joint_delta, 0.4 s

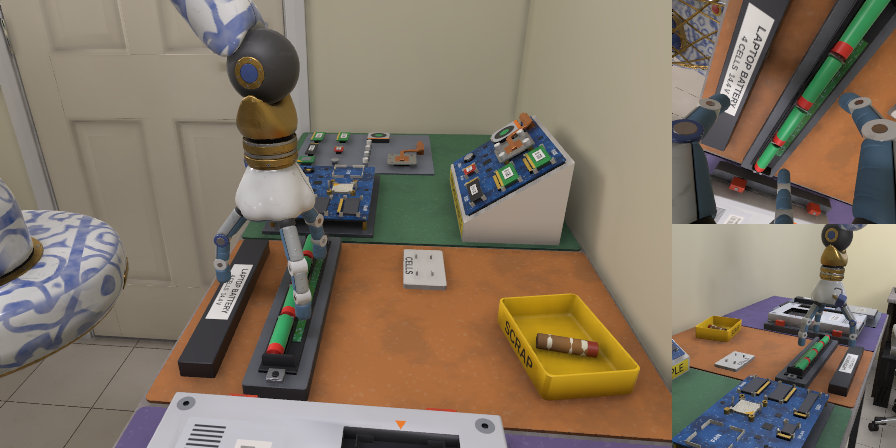R joints -4 24 -26 120 16 39 -10, 429 -126 66, 0 0 -100, 92 -40 1, 134, tips 0 -74 147, 65 37 147, -66 38 147. Torso joints 490. Camera 339 -674 411, 25 86 -45, 96 -29 -2

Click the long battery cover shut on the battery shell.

R467465497553486477527488t500504500i494497500m507497500
